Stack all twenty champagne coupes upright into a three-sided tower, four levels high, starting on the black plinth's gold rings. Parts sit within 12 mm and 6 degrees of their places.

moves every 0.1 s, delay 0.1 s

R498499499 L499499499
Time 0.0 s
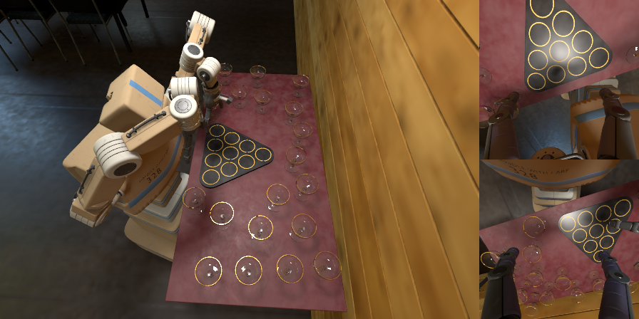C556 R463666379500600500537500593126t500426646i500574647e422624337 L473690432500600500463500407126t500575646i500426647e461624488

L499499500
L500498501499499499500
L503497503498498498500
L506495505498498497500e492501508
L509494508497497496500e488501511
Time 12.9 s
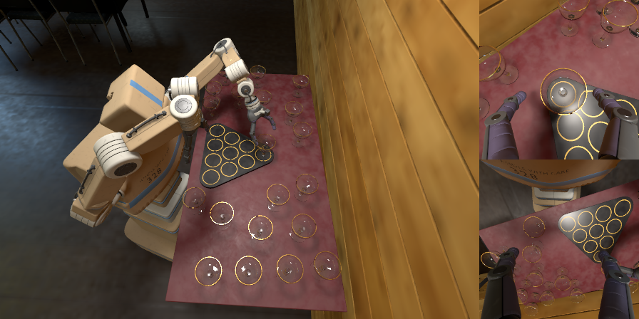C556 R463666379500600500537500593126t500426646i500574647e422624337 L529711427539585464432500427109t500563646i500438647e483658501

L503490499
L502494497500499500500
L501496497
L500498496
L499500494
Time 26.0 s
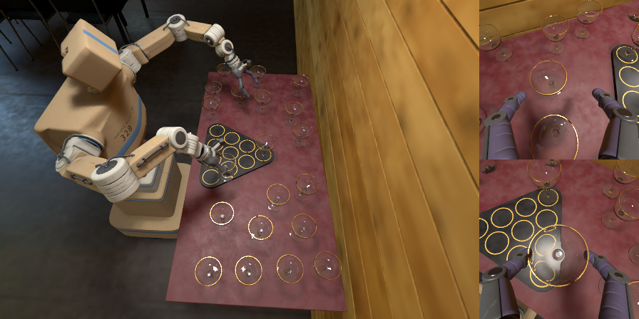C556 R485710388546585524545500411082t500449646i500548647e417638328 L517711503558578475460500408108t500563646i500438647e425654543

R533505534 L526513499499499497500e515505479
R532505533 L521509499499500497500e513504480
R529504530 L515507500499500497500e510506484
R524503524 L509504500
R519501518 L504501499
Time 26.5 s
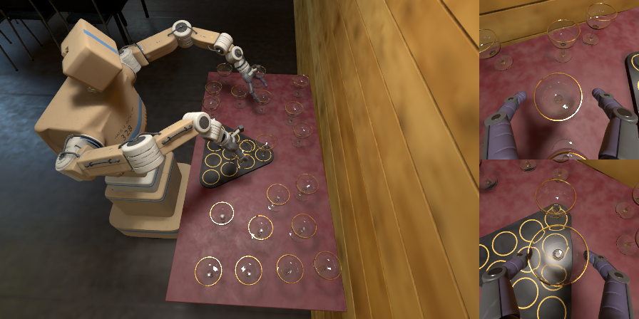C556 R502714406546585524546500411082t500449646i500548647e428643352 L529718503561575474461500408108t500563646i500438647e431656535

R511500511
R505499505
L498498498
hold
hold
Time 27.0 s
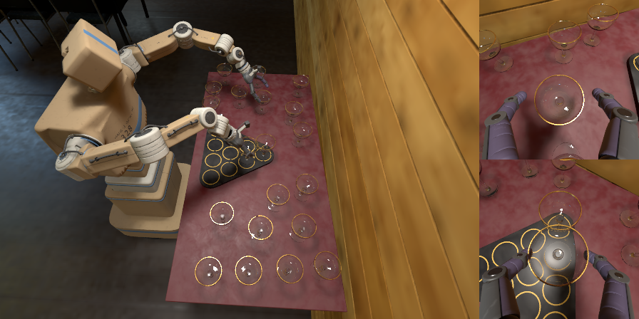C556 R507714411547585524546500411082t500449646i500548647e430646362 L530718503562574474461500408108t500563646i500438647e432657534

hold
hold
hold
R498498498
R498499497
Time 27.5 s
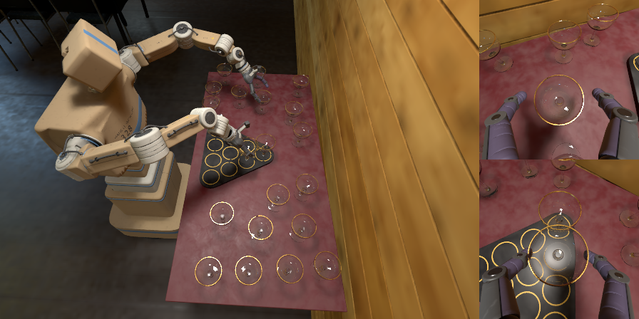C556 R507714411547585524545500411082t500449646i500548647e430646361 L530718503562574474461500408108t500563646i500438647e432657534

hold
hold
R498498499
hold
R498500499 L498501499t500495500i500505500
R498505499 L498506499
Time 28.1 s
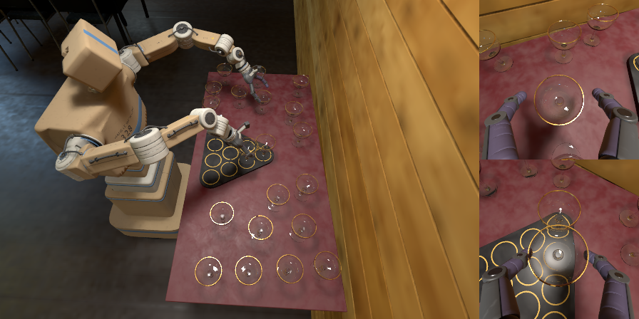C556 R507714411547585524545500411082t500449646i500548647e430646361 L530718503562574474461500408108t500563646i500438647e432657534

R498508499 L497511499i500505500
R498509499501500500500 L497513499t500498500i500505500e503505498
R498508499 L498511500t500498500i500505500
R498507499 L499506499t500503500i500505500
R498505499 L498504499t500501500i500502500
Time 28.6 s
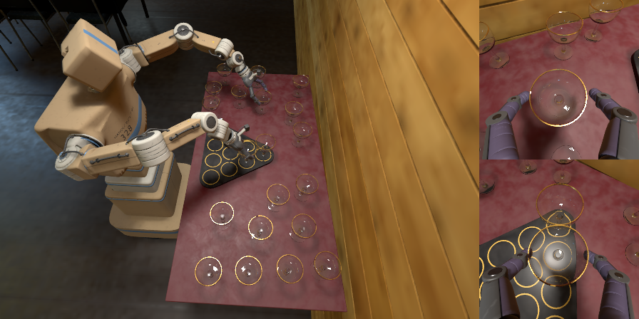C556 R507719411547585524545501411082t500449646i500548647e430648360 L530724503562574474461500408095t500557646i500445646e432659534

R498504499 Lt500496501i500508501
R498502499 Lt500487500i500516500
R498501499 Lt500485500i500521499
hold
Lt500486500i500520499
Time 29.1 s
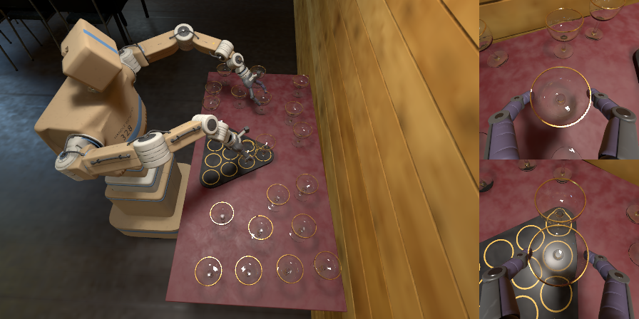C556 R507722411547585524545500411082t500449646i500548646e431650360 L530725503562574474461500408086t500554646i500451647e432660534

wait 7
Rt500507500i500489500 L498497500
Rt500499500i500500501 L498496500
Rt500498500i500502500
Rt500496500i500504500
Rt500491500i500510500 L498493498
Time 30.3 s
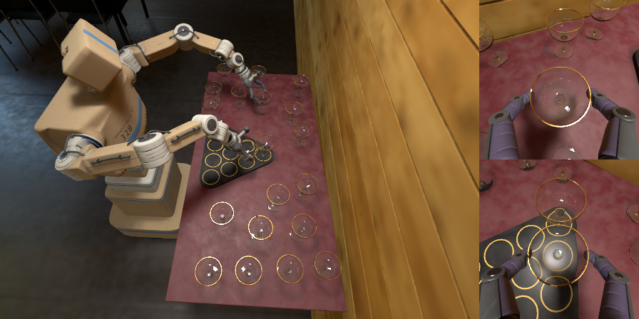C556 R507722411547585525545501411085t500447646i500549647e431650360 L530725503562574474461500408086t500553646i500451647e432660534

R499498498t500489500i500513500 L498487498
R498493497500500499500t500493500i500509500 L497480495500501500500
R497486495t500498500 L495474490500503500500
R498477490500501498500 L492469480500505500500
R500470483501503497500 L489469471500507500500
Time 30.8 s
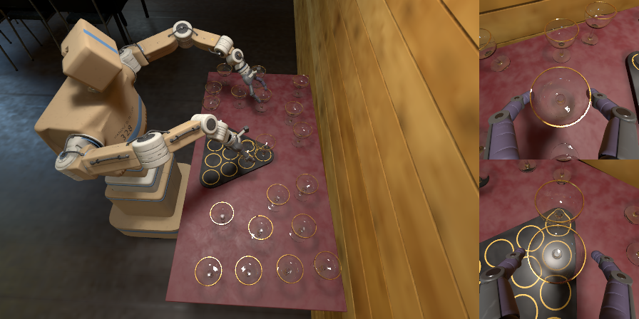C556 R507719410548584524545500411108t500437646i500562647e430648359 L529718501561574473459500409086t500553646i500451647e431656534

R507471472503506495500 L486476462500510500500
R514474463503508494500 L485485455500511500500
R519485459503509493500 L485495453500511500500
R523495457503509493500 L485501453500511500500
R524504457502509493500 L485504453500510500500
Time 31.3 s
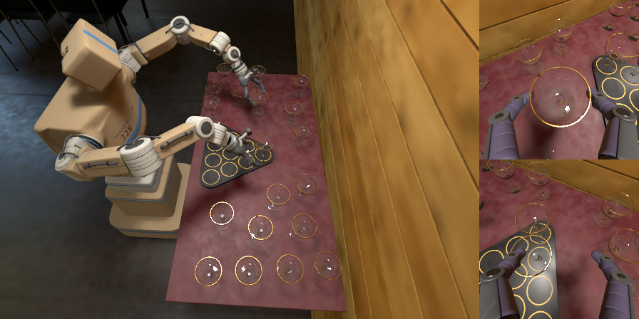C556 R513706395558578522535500406108t500437646i500562647e427643347 L522708480556574463444500417086t500553646i500451647e432650530

R525507459502508493500 L484504453500510500500
R526509458502507493500 L484505452500511500500
R525511459501506494500 L485505453500511500500
R524514462501506494500 L485505455499510500500
R521515466501506494500 L486504459499509500500
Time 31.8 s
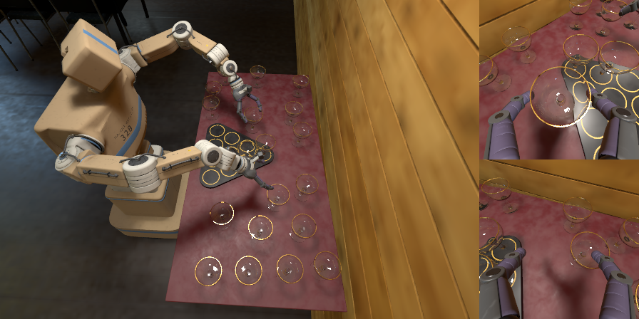C556 R528711372569571515522500402108t500437646i500562647e428651339 L515712454547574453429501430086t500553646i500451647e436650520

R517513471501506494500 L488503465500508500500
R513510478500504495500 L490502474500506500500
R507506488500502497500 L493500485500504500500
R503503495500502498500 L496499493
L498499498
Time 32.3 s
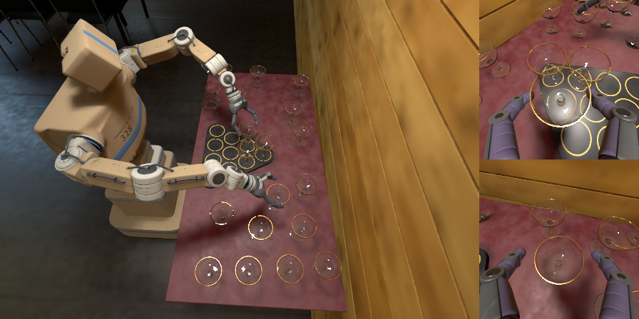C556 R537718358576565510514500401108t500437646i500562647e430660338 L509714437541575447421500439086t500553646i500451647e438652511

hold
hold
hold
hold
hold
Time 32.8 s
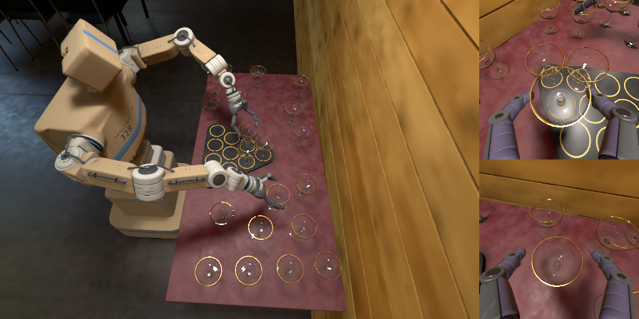C556 R538718357576564509512500401108t500437646i500562647e430660339 L509714437540574447420500440086t500553646i500451647e438652511

R497498502 L498498502
hold
R498497501 L499498501
hold
hold
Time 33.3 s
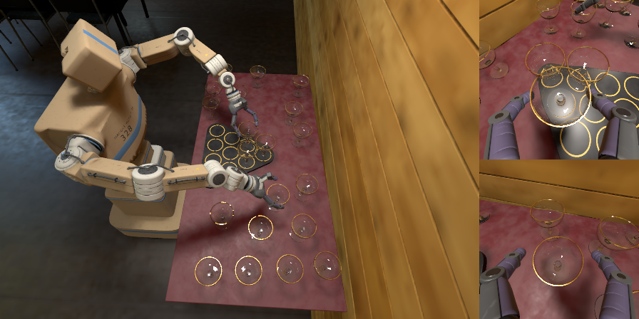C556 R538718358576564509512500401108t500437646i500562647e430660339 L509714437541574447420500439086t500553646i500451647e438652511

R497505500t500507500i500496500 L498503500
R497510500 L498508500
R498513500i500496500 L498510500
R498512500i500496500 L498510500
R498509500500500500500i500496500 L498508501
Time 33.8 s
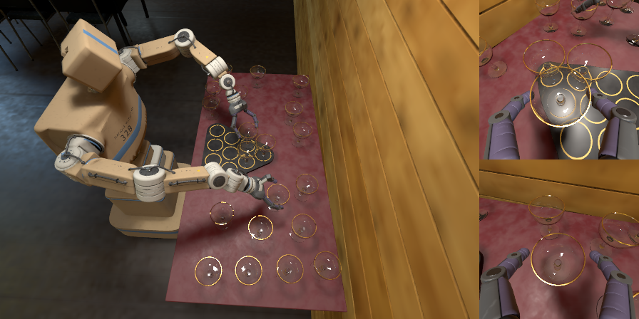C556 R537722358576564509512500401098t500444646i500558647e430663339 L509718437540575447420500440086t500553646i500451647e439654511

R498505500t500501500i500496500 L498506501
R497502501t500502500i500496500 L499504500
Rt500503500i500496500 L499503500499500500500e501502496
Rt500503500i500496500 L498502500e500499497
Rt500503500i500496500 Le500499497
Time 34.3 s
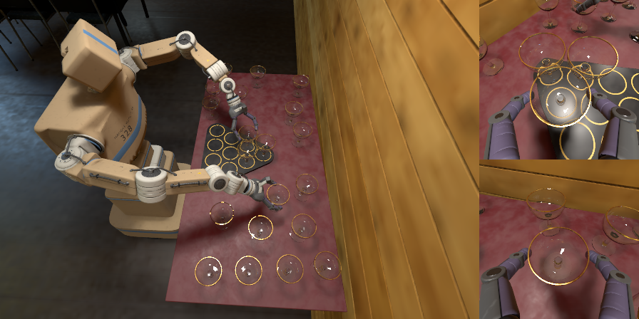C556 R537726358576564509512500401090t500446646i500552647e430664339 L509722437540574447420500439086t500553646i500451647e439656511

Rt500503500i500496500 L499500501
Rt500499500i500499500 L499500501
Rt500504500i500492500
Rt500509501i500485500
Rt500513500i500481499 Lt500490500i500515499
Lt500497500i500505500
R499497501t500515499i500480498 Lt500501500i500499500
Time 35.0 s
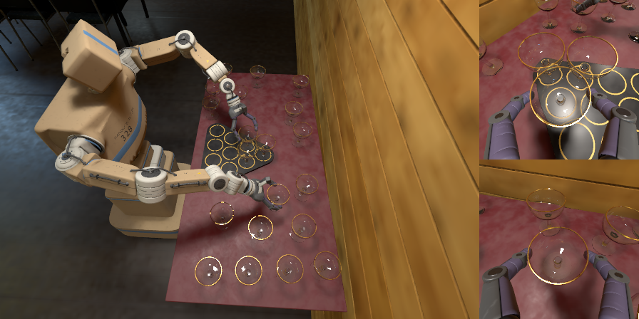C556 R537726357576564509512500401083t500448646i500548647e430665338 L509722437541574446420500440086t500554646i500451647e439655511

Lt500503500i500497500
R498497500500500500500 Lt500505500i500495500
R497492500 Lt500511500i500488500
R496486501 L498498501t500506500i500490500
R493478504 L496494505
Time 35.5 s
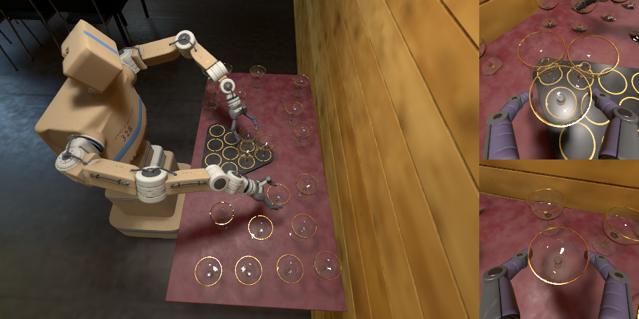C556 R537725358576564510512500401082t500449646i500549647e430664339 L509722437540574446420500440100t500561646i500444647e439655511

R487470507500501500500 L493490510
R478465512500502500500 L490486518501499500500t500499500
R468464518500503500500 L488484525501497500500
R461468522500503501500 L488485532501495501500
R457472525500502501500 L490487538502494502500
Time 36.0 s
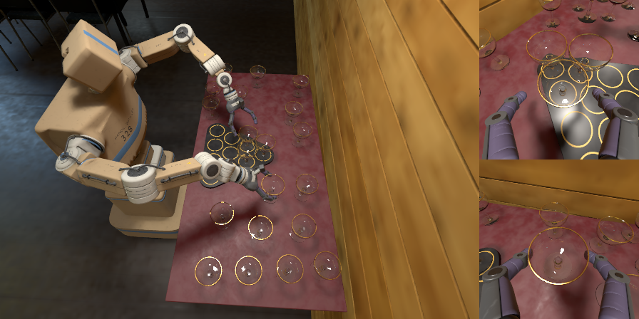C556 R529710363577564508510500400082t500449646i500549647e426652333 L506718444542575448422501438108t500563646i500438647e436651518

R455478527500502501500 L493490541502493502500
R454483527500502500500 L495492542502492502500
R454487529500502500500 L495494542502491502500
R453490531e497480514 L495495542502491503500
R453494534 L495496543503490503500
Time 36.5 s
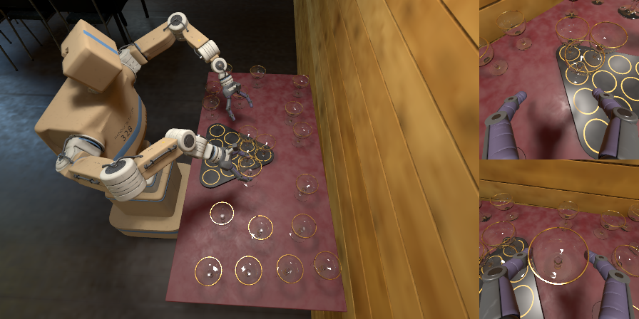C556 R505699377577564505506500400082t500449646i500549647e420640330 L502713466546577456431500428108t500563646i500438647e429646533

R455499536 L495497542503490502500
R461506538500499502500 L496499541502491502500
R467512542500498501500 L496500542502491503500
R477519545500497501500 L496501542502491503500
R486523546500497501500 L496503541502491503500
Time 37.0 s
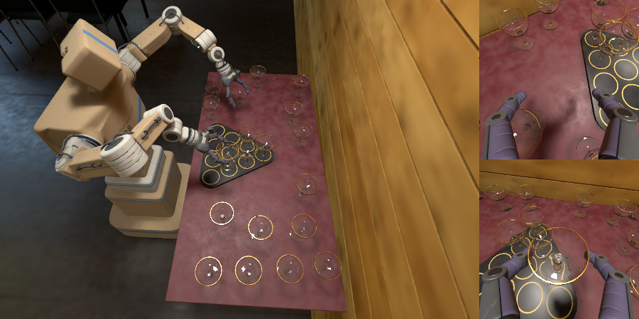C556 R484700397577564506507500400082t500449646i500549647e422633346 L501713489549581468445500417108t500563646i500438647e421645544

R497523545500497500500 L496505539502491503500
R505520541500497500500e509517539 L496506534502492503500
R509516534e506516531 L496506528502493502500
R510510525e504514522 L496506521501495501500
R508506515e503511512 L496504513501497501500
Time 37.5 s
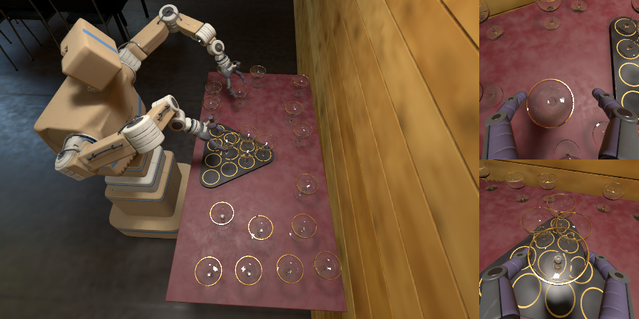C556 R484712420576565509512500401082t500449646i500549647e427640368 L499716510549584477458500409108t500563646i500438647e416647550

R504501507e501505506 L497501505
R501499502 L499500501501499500500
L499499500
hold
hold
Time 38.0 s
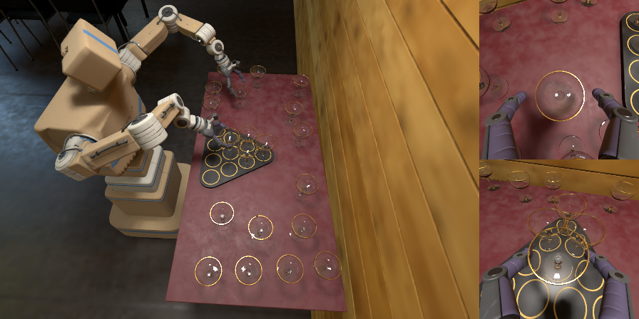C556 R486714425576565509512500401082t500449646i500549647e427642372 L498718514549585480461501408108t500563646i500438647e415648552

hold
L499498498
R499499497 L499498497
hold
hold
hold
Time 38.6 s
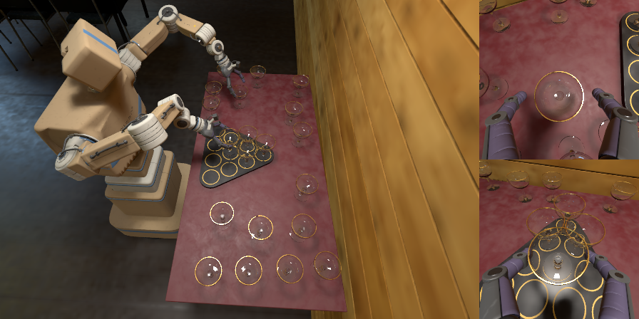C556 R486715424576565509512500401082t500449646i500549647e427642371 L498718513549585480461501408108t500563646i500438647e415648551

R499502500 L499503499499500500500t500495500i500505500
R499507500501500499500 L499509499
R499510500 L499512499i500505500
R498510499 L499511499t500498500i500505500
R499507499 L499508499t500498500i500505500
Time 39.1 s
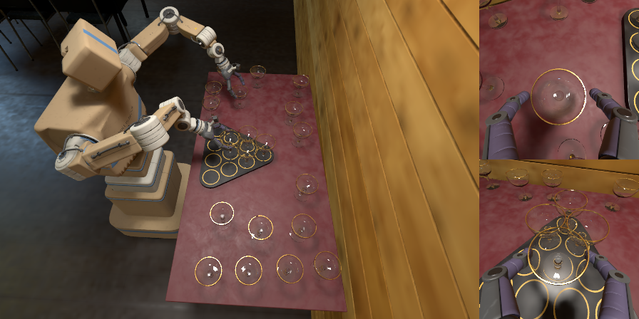C556 R487718425576564510512501401082t500449646i500549647e428644372 L498723513549585479461500408098t500558646i500443647e416650552

R499506499 L499505499t500498500i500505500
R498505499 L498502499t500497500i500505500
R498503499 Lt500497500i500505500
R498501500 Lt500496500i500499500
R499500500 L499498499t500496500i500498500
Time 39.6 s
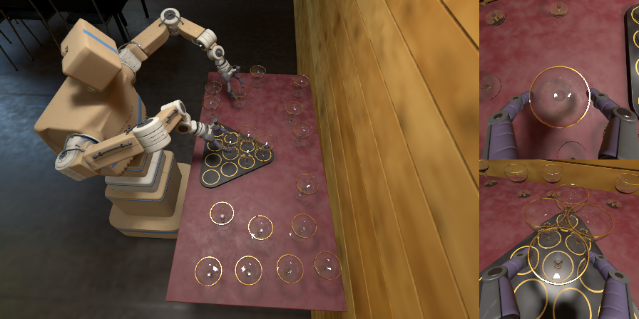C556 R486722424576564510512501401082t500449646i500549647e429647372 L498725513549585479461500408088t500554646i500450647e416651552

R499500499 Lt500499500
Lt500497500i500509500
Lt500493501i500517500
Lt500488500i500522499
Rt500510500i500484499 Lt500487500i500519499
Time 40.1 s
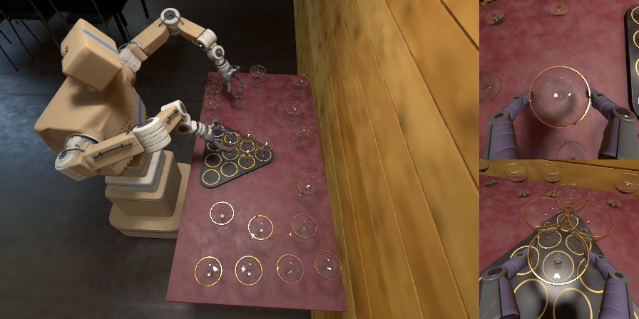C556 R486722425576564510512501401082t500449646i500548646e429647373 L498725513549585479461500408084t500552646i500452647e416651552

Rt500503500i500495500 L499497499t500485499i500520498
Rt500499500i500501500
Rt500497500i500503500
Rt500496500i500505500 L499497499
Rt500487500i500514500 L499494499
R499497499t500491500i500511500 L499491499
R497492498499500500500t500496500 L498486497
R496485496 L498481495500501500500e500490496
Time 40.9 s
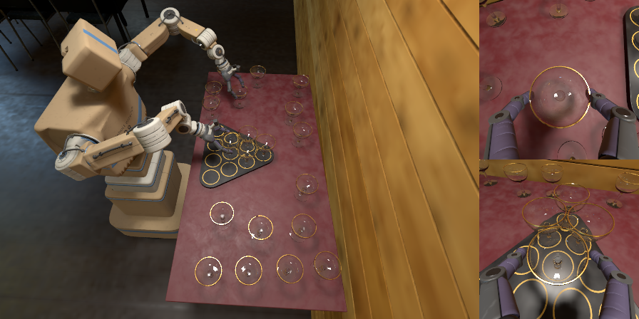C556 R487722424576564510512501401107t500437646i500560647e429647372 L499723513549585479461500408083t500551646i500452647e416651552

R497475489500499499500 L497475490500503500500e501486493
R498468480500498499500 L496474485500504500500
R503467466500497500500 L496476479500506500500
R508473456500496501500 L496479474500507500500
R513484449500496501500 L495483471500508500500
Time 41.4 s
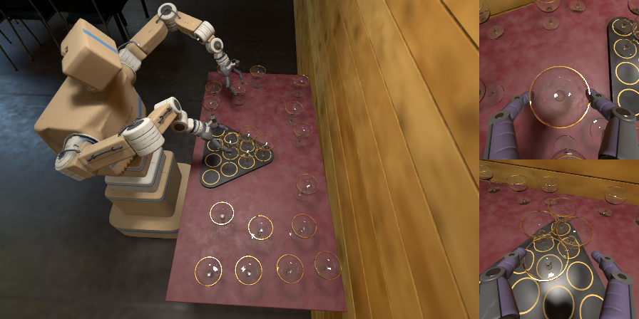C556 R486709416576564511515500401108t500437646i500562647e427638361 L497712507548585476455500410083t500551646i500452647e416644549

R515493446500497502500 L494488468500508500500
R517500445500497502500 L494494467500508500500
R517504447499497502500e487512452 L495498467500507500500
R518505446499498502500e485512458 L495501467500507500500
R518504447500498502500 L494502467500508500500
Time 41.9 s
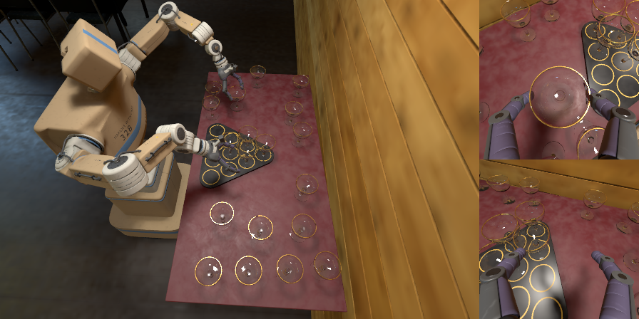C556 R495707388573566516521499402108t500437646i500562647e421641331 L495708490544585470443500418083t500551646i500452647e420641543

R517503447500498503500 L494503468500508500500
R517501447499498503500 L494502468499507500500
R518501447499498502500 L494502467499507500500
R518503448499498502500 L494503468500507500500
R517505448499498503500 L495503468500507499500
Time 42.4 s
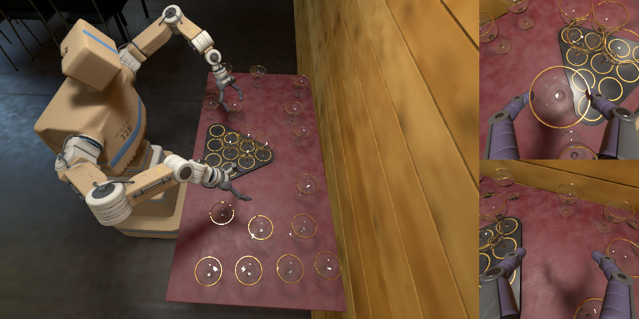C556 R505709359569570518525500403108t500437646i500562647e413647314 L492710472539585464432499426083t500551646i500452647e425641535

R517507448499498503500 L495503468500508500500
R518510452 L494503470500508500500
R517511456499499501500 L495503472499506500500
R513510463499499501500 L495502477499505500500
R510507474499499501500 L496500483500504500500e505499485
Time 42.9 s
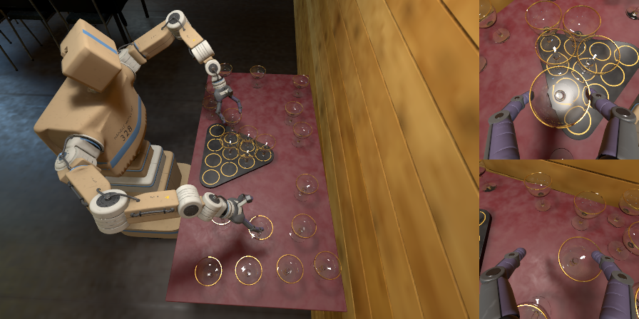C556 R515715331565574519528500404108t500437646i500562647e413653313 L490713455534585459423500436083t500551646i500452647e431642525

R506504484 L497499490500503499500e503499490
R503501492 L498499495e502500494
R500499497
hold
L499498501
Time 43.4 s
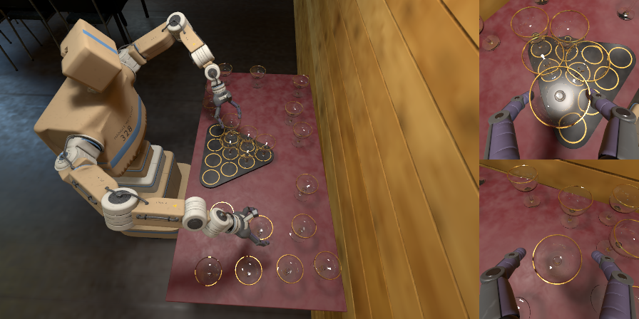C556 R519718323564574520530500404108t500437646i500562647e417656315 L489714449532585458420500440083t500551646i500452647e432641521

hold
hold
hold
R498498502 L499499502
R498498503 L499499503
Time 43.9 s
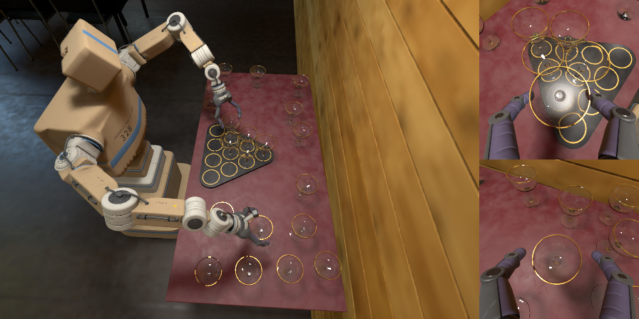C556 R519718323564574519529500404108t500437646i500562647e417656315 L489714449532585458420500439083t500551646i500452647e432641521

R498498503
hold
hold
R497504501t500504500i500496500 L498503501
R497510500t500506500i500495500 L498508501500500501500
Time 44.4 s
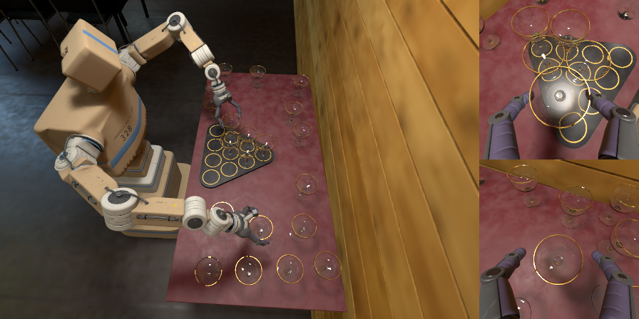C556 R518718323564574519529500404108t500437646i500562647e417656315 L489714449532585458420500439083t500551646i500452647e432641521

R497513500i500495500 L499511502
R498511501i500495500 L499510501
R498508501i500495500 L498508501
R498505501t500502500i500495500 L498507501
R499502501t500503500i500495500 L499505501
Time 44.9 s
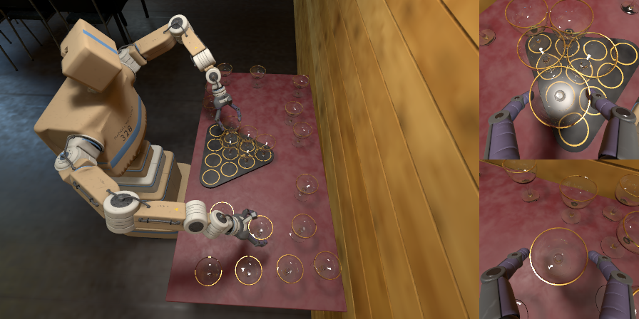C556 R518724323564574519529500404095t500443646i500555646e417659314 L489719449531585458420499439083t500551646i500452647e433644521

Rt500504500i500495500 L499503501
R498498501500499500500i500495500 L499502501
Rt500499500i500498500
Rt500504501i500491501
Rt500510501i500484500
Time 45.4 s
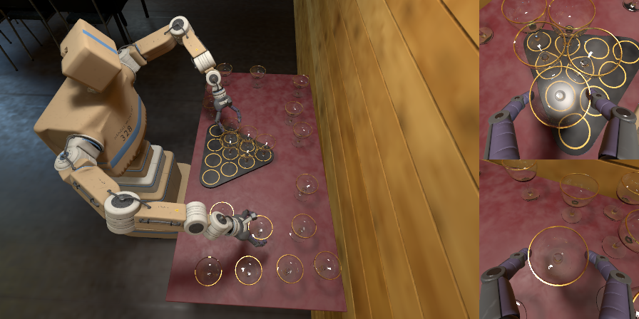C556 R518725323564574520530500405088t500446646i500551646e417660314 L489722449532585458420500439083t500551646i500452646e434645522

Rt500514500i500480499
L499500501
R499497501t500515500i500479499 Lt500490500i500515499
R499493501t500514500i500479498 Lt500497500i500505500
R498487502 Lt500501500i500499500
R496478506500499500500 Lt500503500i500497500
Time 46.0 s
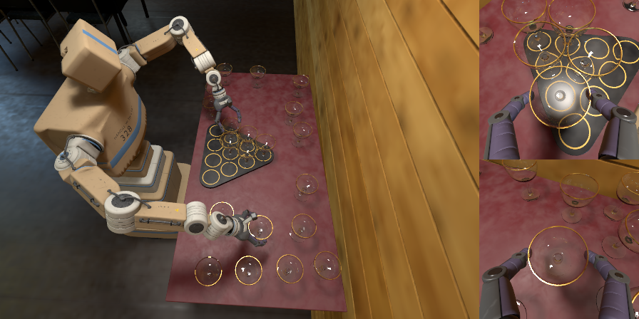C556 R518725323564575520530500405085t500447646i500549647e417660315 L489722449532585458420499439084t500552646i500452646e434645522

R494471510500498500500 Lt500504500i500495500
R490468520500496500500 Lt500512500i500486500
R486468530500493500500 L498498501t500509500i500489500
R483476538500491500500 L495495505t500505500
R481486543500491500500 L492491510500500499500
